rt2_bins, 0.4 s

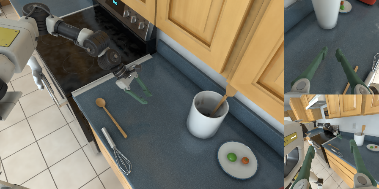R 447 -122 447, -10 99 -11, 99 10 -2, 124. L 515 554 146, 65 -14 -75, -29 -95 -7, 30. Camera 594 -23 913, -10 61 -79, 99 16 -1

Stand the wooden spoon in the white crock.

0 128 128 128 128 128 128 0 55 131 99 130 144 88 194
